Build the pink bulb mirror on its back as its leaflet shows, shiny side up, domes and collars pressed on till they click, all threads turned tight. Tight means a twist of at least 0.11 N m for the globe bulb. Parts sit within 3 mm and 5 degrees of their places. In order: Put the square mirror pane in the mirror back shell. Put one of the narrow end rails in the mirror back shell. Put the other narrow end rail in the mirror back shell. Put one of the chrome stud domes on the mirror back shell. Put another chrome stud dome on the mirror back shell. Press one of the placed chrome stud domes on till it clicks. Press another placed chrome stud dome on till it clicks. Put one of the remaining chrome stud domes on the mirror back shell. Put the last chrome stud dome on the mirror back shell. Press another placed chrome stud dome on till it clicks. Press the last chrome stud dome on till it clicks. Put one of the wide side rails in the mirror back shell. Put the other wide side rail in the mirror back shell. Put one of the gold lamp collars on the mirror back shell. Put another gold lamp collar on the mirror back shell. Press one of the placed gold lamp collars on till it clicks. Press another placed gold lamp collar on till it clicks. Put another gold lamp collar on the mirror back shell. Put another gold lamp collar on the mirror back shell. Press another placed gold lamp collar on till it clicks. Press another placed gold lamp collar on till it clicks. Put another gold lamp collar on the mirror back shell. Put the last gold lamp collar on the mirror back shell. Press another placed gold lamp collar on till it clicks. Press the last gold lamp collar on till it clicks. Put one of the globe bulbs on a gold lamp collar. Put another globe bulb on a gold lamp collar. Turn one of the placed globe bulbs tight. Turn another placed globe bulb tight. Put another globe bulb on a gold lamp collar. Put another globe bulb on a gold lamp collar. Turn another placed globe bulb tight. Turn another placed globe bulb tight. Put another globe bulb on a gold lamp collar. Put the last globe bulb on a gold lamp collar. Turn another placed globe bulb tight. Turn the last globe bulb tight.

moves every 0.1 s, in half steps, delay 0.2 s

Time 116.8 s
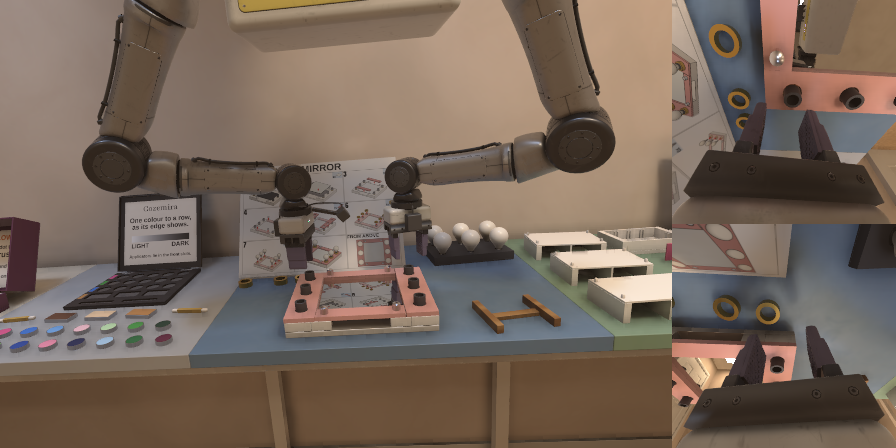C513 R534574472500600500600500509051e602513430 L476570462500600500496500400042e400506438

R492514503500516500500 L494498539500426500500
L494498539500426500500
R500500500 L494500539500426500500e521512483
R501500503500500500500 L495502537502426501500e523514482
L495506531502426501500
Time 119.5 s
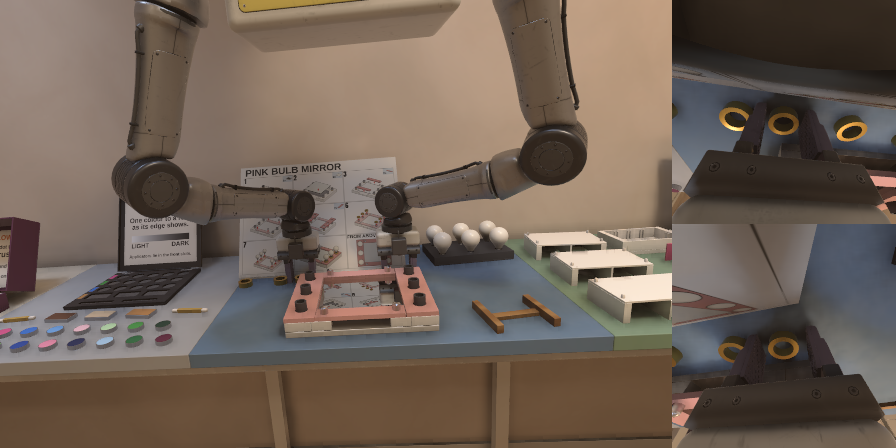C513 R531587473500600501600500495051e595516428 L474587479500600500600500494041e420516422

R500500500500500500460
R500500500500500500465
hold
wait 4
R500488500 L500488500
R500472500 L501472498
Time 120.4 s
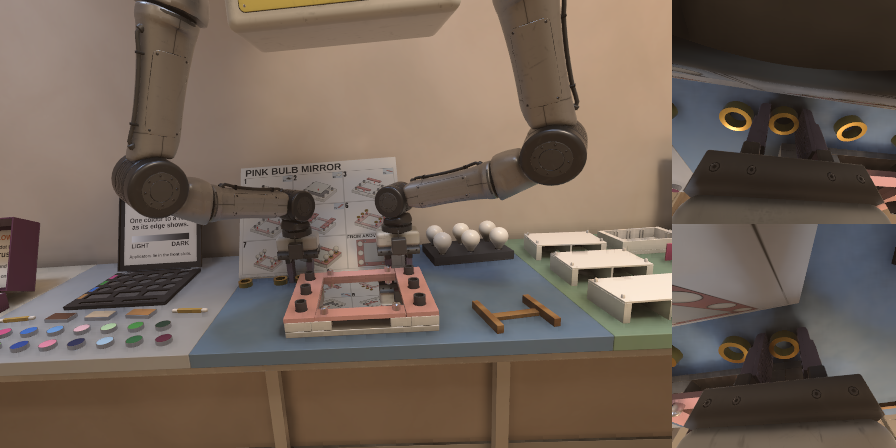C513 R531587473500600501600500495033e595516428 L474587479500600500600500494033e420516422

R499444497500494500500 L500446489500508500500
R500420491500486500500 L503428477500518500500
R501418472500476500500e537486505 L505434454499526502500
R503432453498468499500 L508452433499532502500
R506460433498464499500 L508472416500536500500e461480474
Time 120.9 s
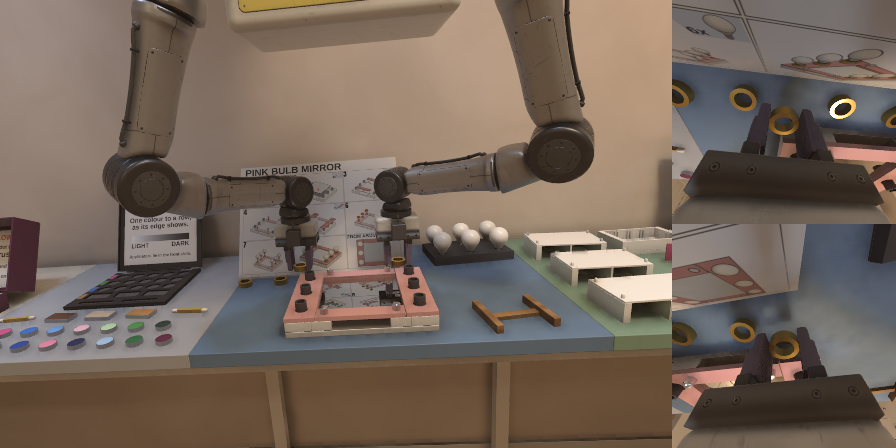C513 R531574472500600501600500502033e600514428 L474575476500600500599500486033e414514419

R502484420500462500500 L508486412498538499500
R501500418500462500500 L508492412498536499500
R501504418498462499500 L510492413500536500500
R504506417500464500500 L509490414500536500500
R502506416500464500500 L507490414500536500500
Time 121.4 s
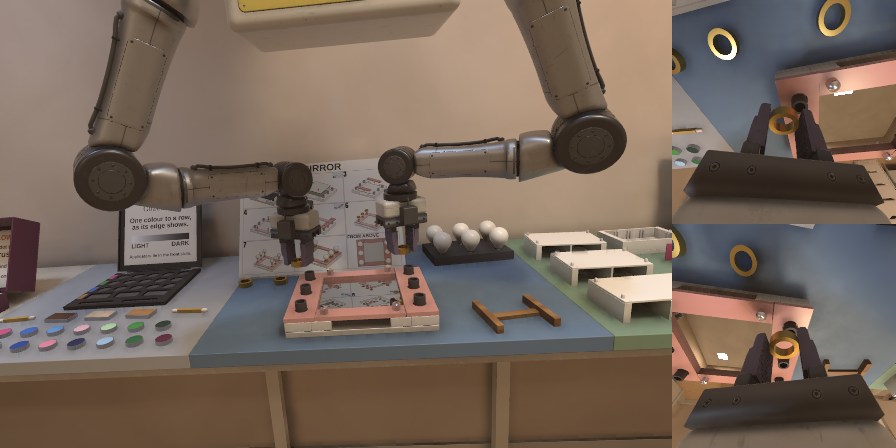C513 R532566453500600501594500535033e608511423 L476569454500600500589500455033e406509412

R504506417500462500500 L507492414500536500500
R502506420500462500500e515492485 L507492414500536500500
R502506420500464500500e513492486 L510496419498534499500
R502506422498466499500 L509500425498534499500
R502504431497470501500 L505510443500530500500
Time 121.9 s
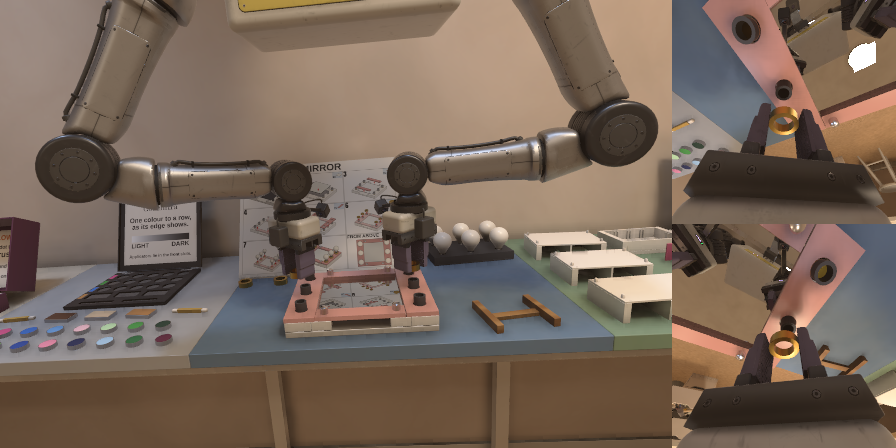C513 R532568431500600501577500564033e612508417 L478566431500600500569500428033e402505405

R501504448500476500500 L502518466500522500500
R501512472500486500500 L502524486500512500500
R500520491 L502524496
R500514500 L500516500
hold
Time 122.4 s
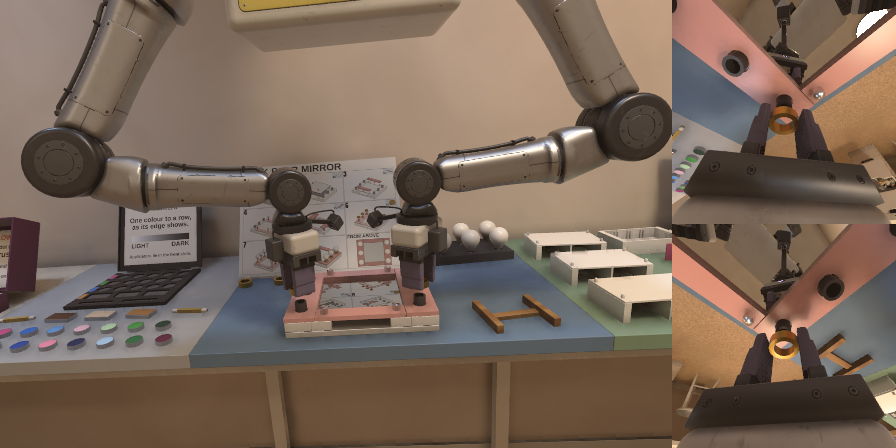C513 R533570418500600500561500579033e613508414 L479570420500600500553500415033e402504403

R500500500
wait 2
R500504500 L501502503
R499508502502500501500 L501506503
R499510502 L501508503
R500508500 L500506500
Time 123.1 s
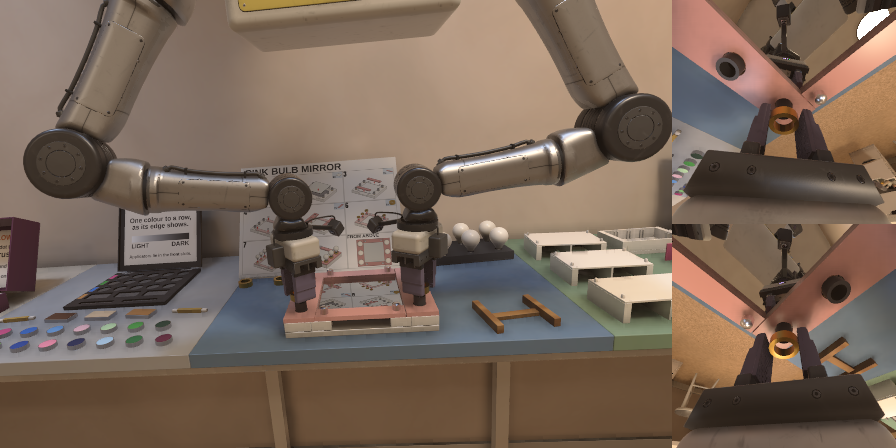C513 R533572418499600500561500579033e613508414 L479572420500600500553500415033e402505404

R500506500 L500506500
R500506500 L500506500
R500506500 L500506500
R498506499 L500506500
hold
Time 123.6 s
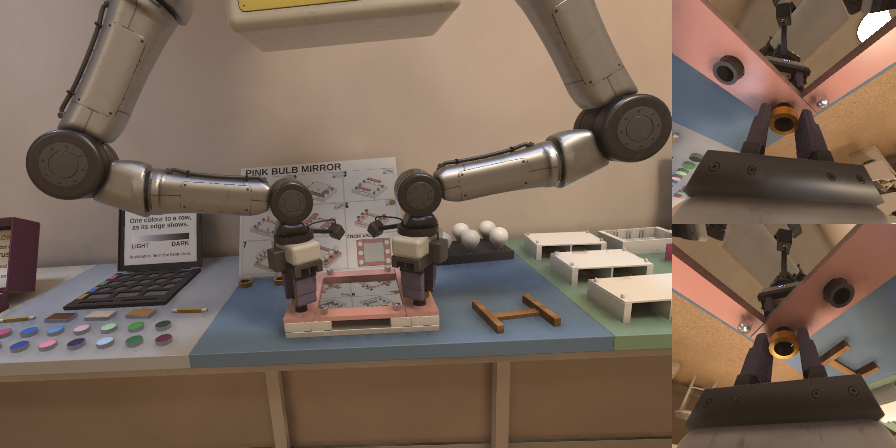C513 R533574418499600501561500579033e612508414 L479574420500600500553500415033e402505404

hold
hold
R502510501 L500510500
R500518500500500500510 L500520500499500502510
R500516500500500500509 L500516500499500502509
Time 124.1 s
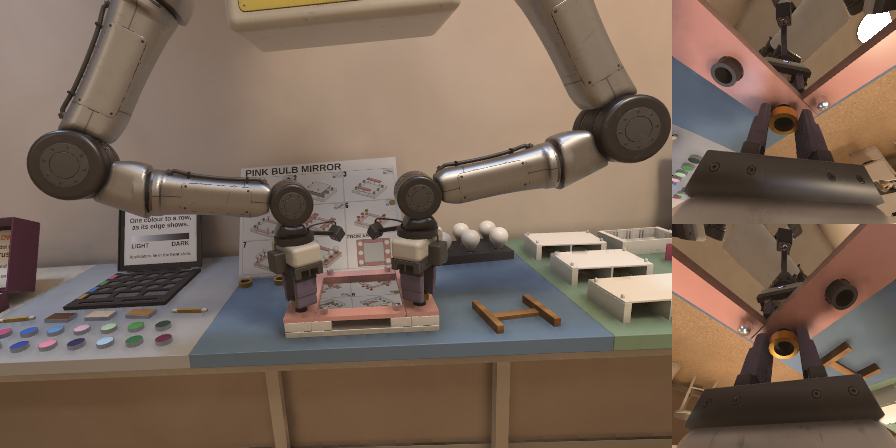C513 R533575418499600501561500579033e612508414 L479575420500600500553500415033e403505404

hold
hold
hold
hold
R500498500 L500496500
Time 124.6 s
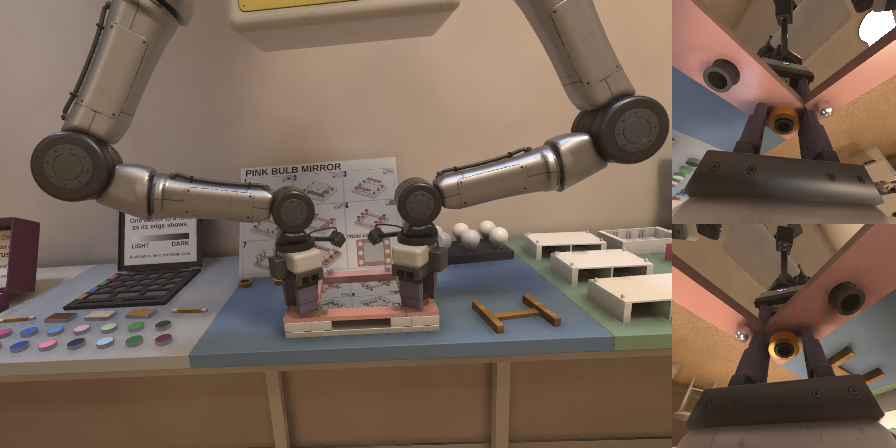C513 R533577418499600501561500579042e611509414 L479577420499600500553500415042e404506404

R500488500 L500488500
R500478500499500497500 L500480500
R500482500 L500484500
R500494500500500500500
R500500500
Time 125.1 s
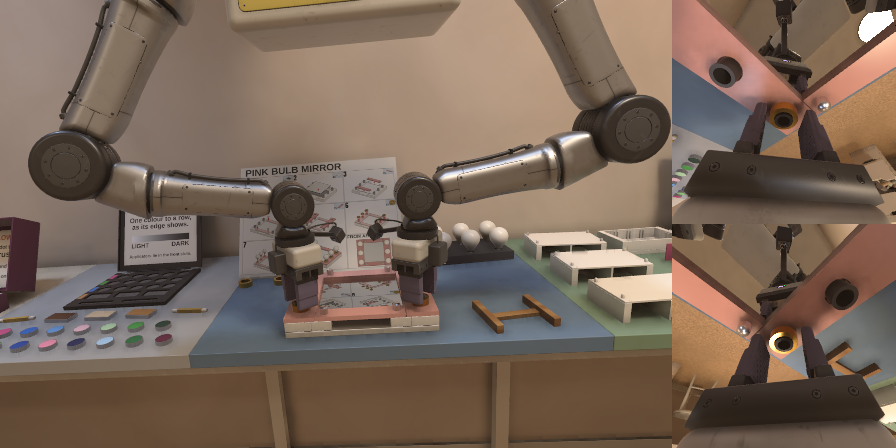C513 R533574418500600500561500579042e612508414 L479574420499600500553500415042e403505404

R500500500500500500486 L500500500500500500486
hold
hold
hold
hold
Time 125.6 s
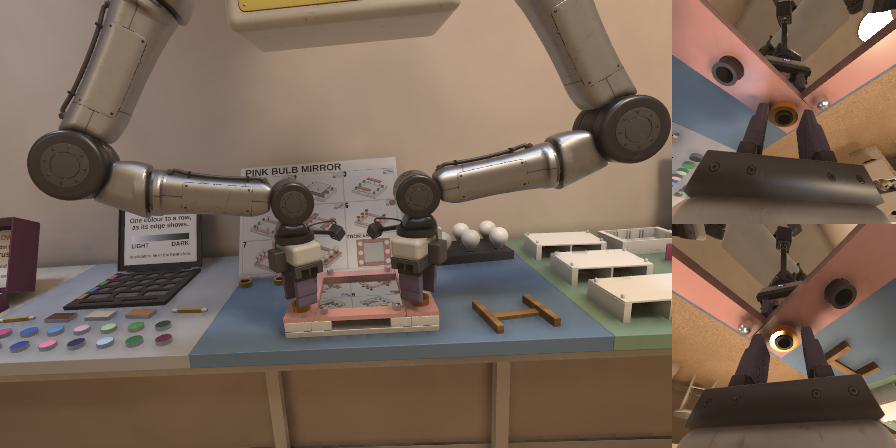C513 R533574418500600500561500579032e612508414 L479574420499600500553500415029e403505404

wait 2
R500506500 L500506500
R500514500 L500514500e499504508
R500522500 L500522500
R500532500 L500530500
R500532500e492506508 L500530500
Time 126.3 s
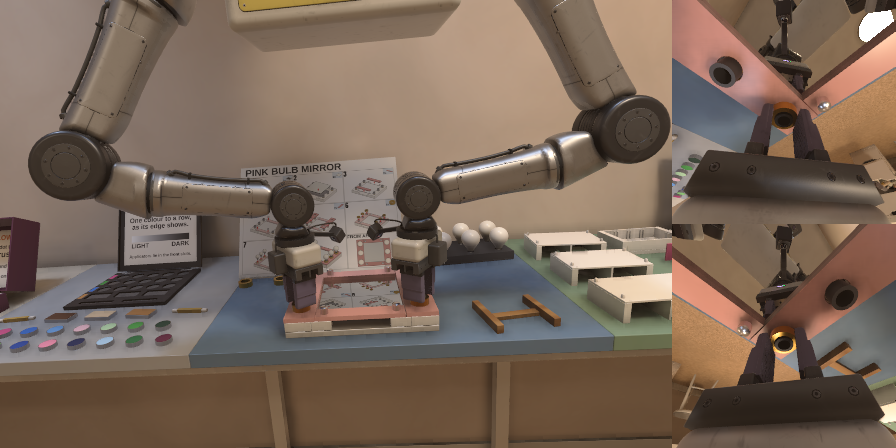C513 R533575418500600500561500579028e612508414 L479575420499600500553500415028e403505405

hold
hold
R500506500 L500504500
R498482505500498500518 L498480505501498498524
R487468534500490500500 L491466531501488498500
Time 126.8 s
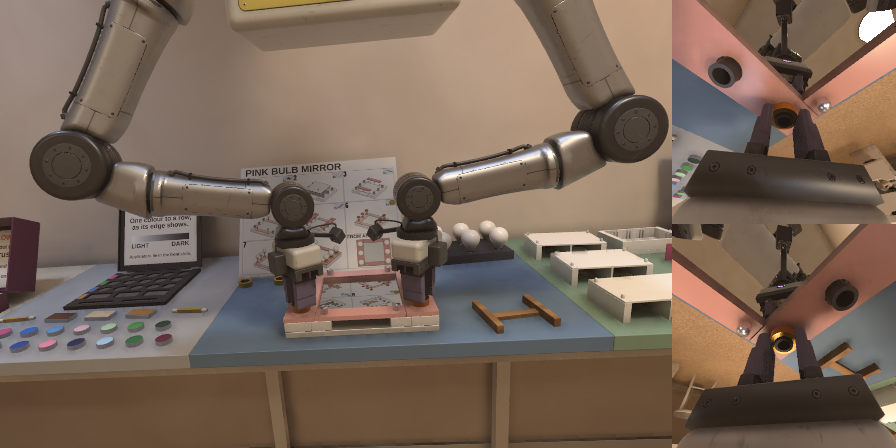C513 R533575418500600500561500579028e612509415 L479575420499600500553500415028e403506405

R475466567500480500500 L480466559500478500500
R464482596502472501500 L474484585500470500500
R461498603500470500500e465508585 L470498592500468500500
R463506604500470500500e460506590 L470504592500468500500
R462508606500470500500e460502585 L469508596502466501500
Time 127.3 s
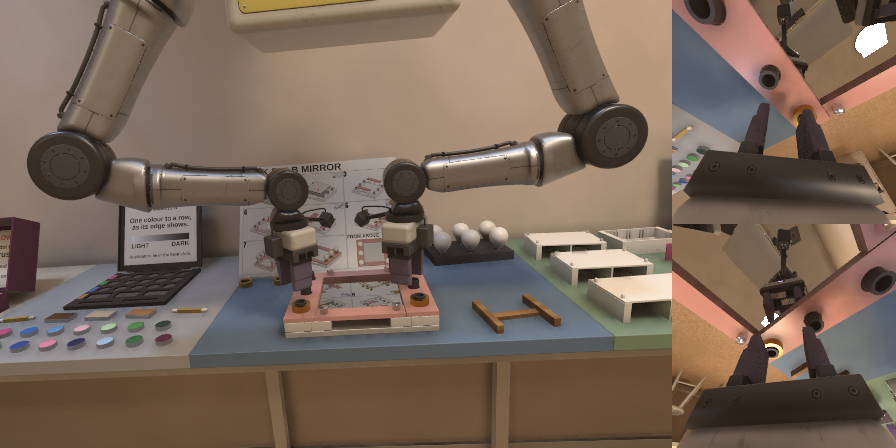C513 R527570433500600501548500588046e606511428 L475570434500600499567500426045e400505409

R465508605500470500500e459498583 L470508594500466500500
R467508604500470500500 L470508594500466500500
R477508606500470500500 L469508596500468500500
R486512601500472500500 L470510592500468500500
R495522576500476500500 L472512588502468501500
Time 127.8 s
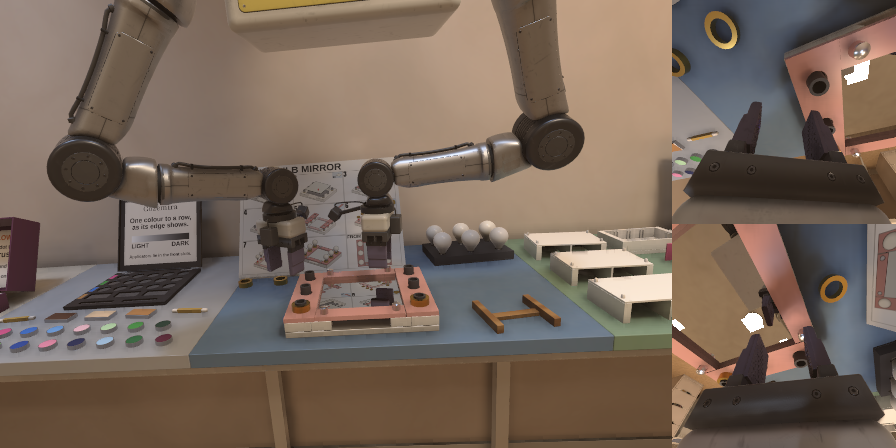C513 R518572461500600500522500598046e597510450 L467572459500600499587500450052e400506418

R500530546500482500500 L474516578502468501500
R502522516500490500500 L483522554500474500500
R501508503 L489522530500482500500
L497514512500490500500
L498506504
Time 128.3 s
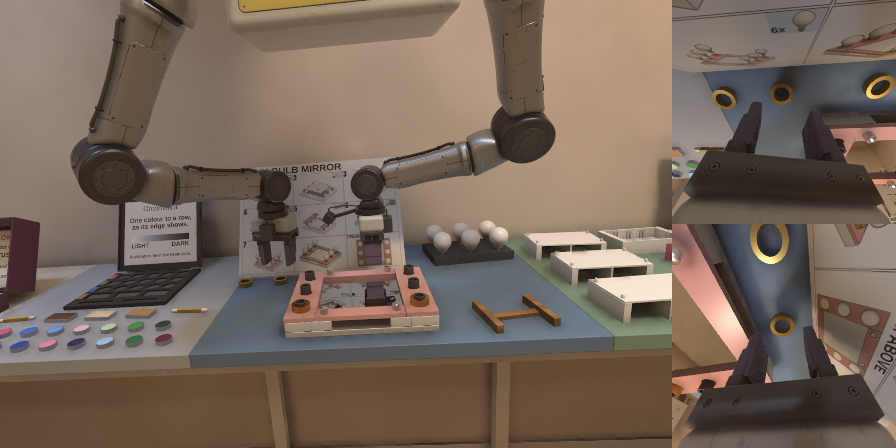C513 R517577475500600500506500600046e593508457 L461576478500600499597500475052e404509424

hold
hold
hold
hold
R500498500 L501524498
R500490500500502500506 L501544498
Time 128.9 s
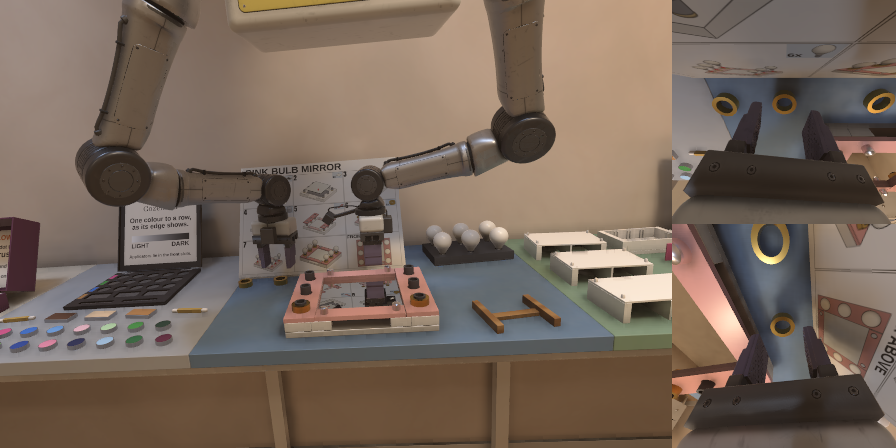C513 R517577475500600500506500600046e593508457 L460577479500600500597500477052e404509424

R502460501500516500500 L503548499503500499500
R500432500500534500500 L502540501
R500434500500550500500 L500524500
R499456497500560500500
R498490499500566500500
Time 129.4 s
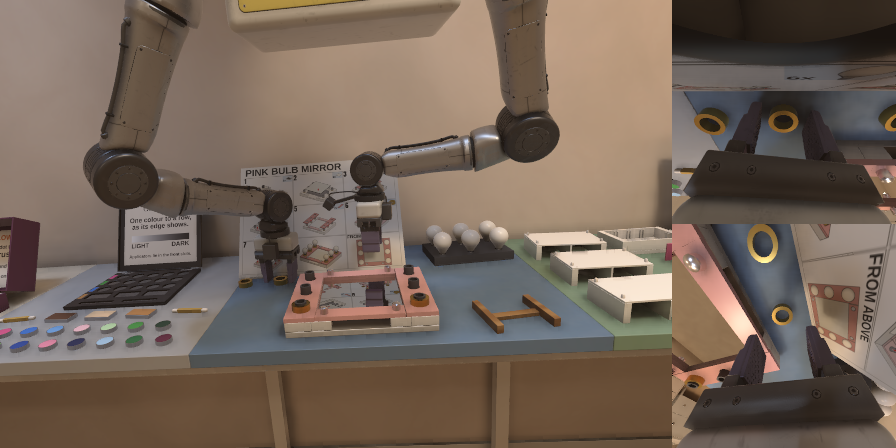C513 R517566475500600500527500596052e595508455 L461587479500600501597500477052e408511424

R498520499500568500500e486518461
R499542497500568500500
R501550498500566500500
R499550497500562500500
R498546499500558500500
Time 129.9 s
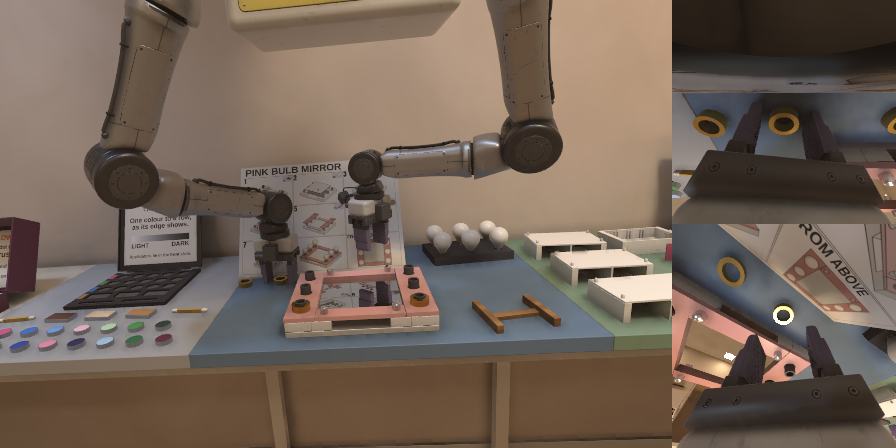C513 R517571475500600500578500563052e592513444 L461587479500600501597500477052e408511424

R500536500502548501500 L500500500
R500528500502534501500
R500532500500518500500
R500538500
R499536502
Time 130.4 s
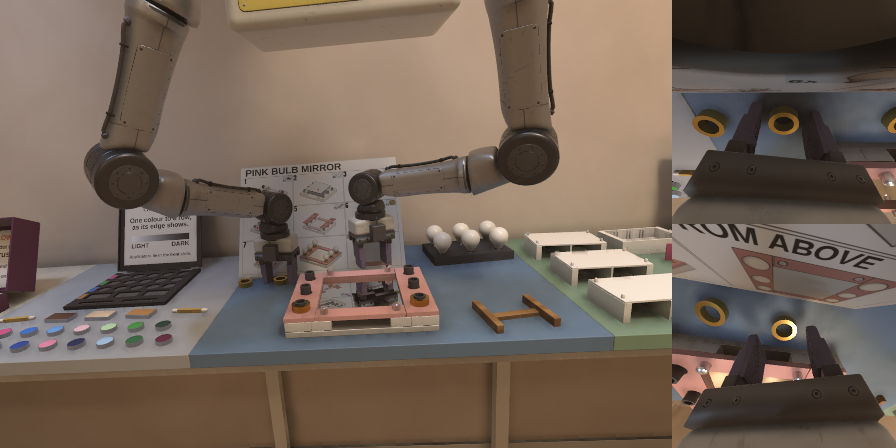C513 R517581475500600500596500529052e587516436 L461587479500600501597500477052e408511424

R500530500500498500460 L500500500500500500460
R500518500500500500460 L500500500500500500460
R500508500500500500460 L500500500500500500460
R500500500500500500460
R500500500500500500462
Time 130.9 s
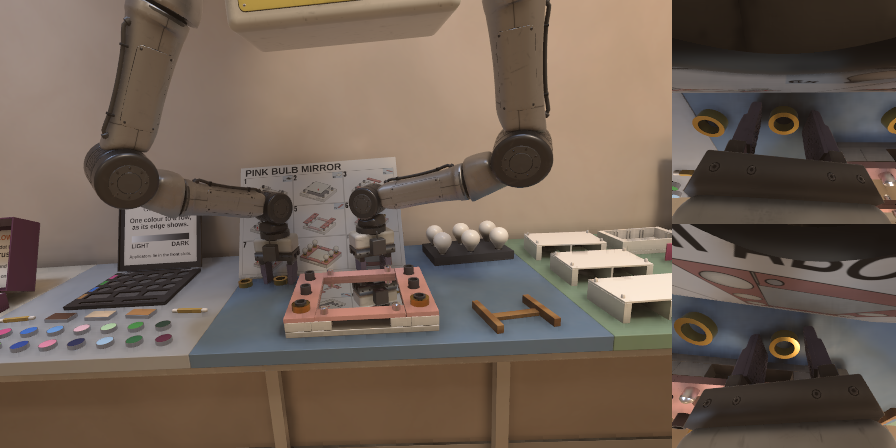C513 R517587475500600500596500529037e584517436 L461587479500600501597500477052e408511424

L500500500500500500460
L500500500500500500466
hold
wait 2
R500488500 L500488500e490496507
R500470500 L499474497500502500500
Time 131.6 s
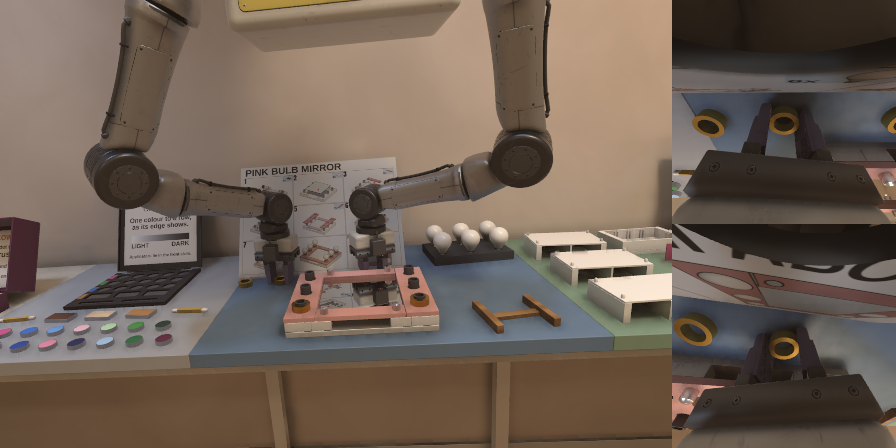C513 R517587475500600500596500529032e584517436 L461587479500600501597500477032e408511424

R500442500500496500500e522494510 L502454481500514500500
R501416498500490500500 L507444459498526499500
R506400492500484500500 L511454439498534499500
R512402479500480500500 L515474426500536500500
R524432450500472500500 L522486420500538500500
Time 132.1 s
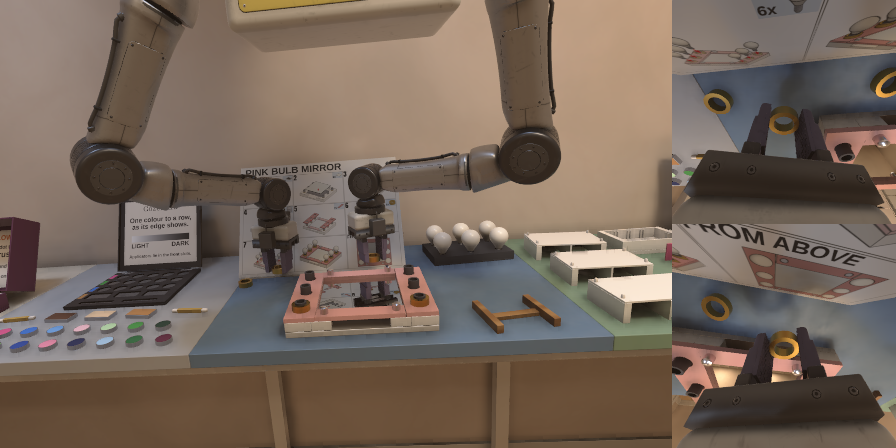C513 R517570474500600500594500535032e590515438 L462576471500600500592500462032e400507422

R536470424500466500500 L528488421500540500500
R543504407498462499500 L537486427500540500500
R545522404498462499500 L542486429500540500500
R545530404500462500500e557480466 L549484434498540499500
R540532409500464500500e550478470 L552484438498538499500
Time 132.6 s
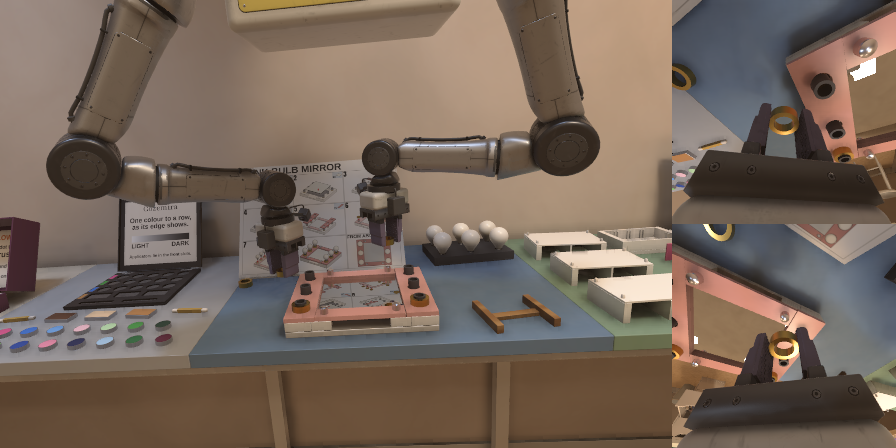C513 R526563455500600500579500561032e604512431 L470572451500600501573500432032e398505416

R537526422500470500500e540482474 L545486448500532500500
R529522439500476500500 L533490460500524500500
R515522467500486500500 L519504478500514500500
R505522489 L507516494
R500516500 L497514501
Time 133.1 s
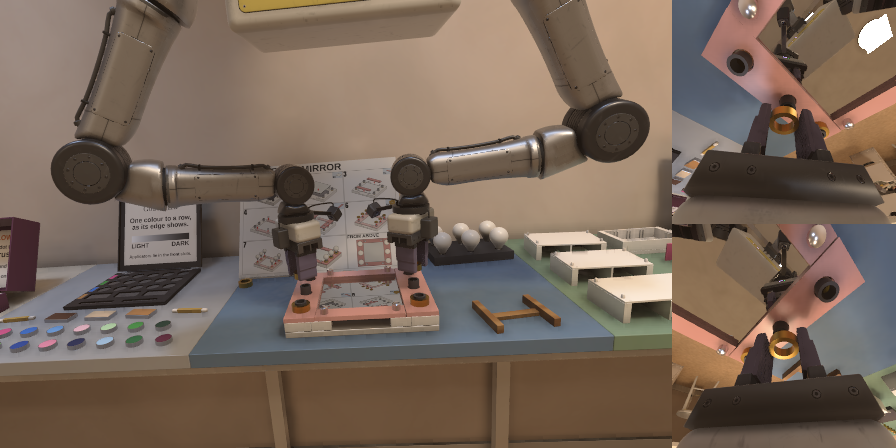C513 R534570437500600500561500579032e614508425 L480570439501600500553500415032e403508415

hold
hold
hold
R496502500 L502504501
R494504499 L502508501
R496506500 L502508501
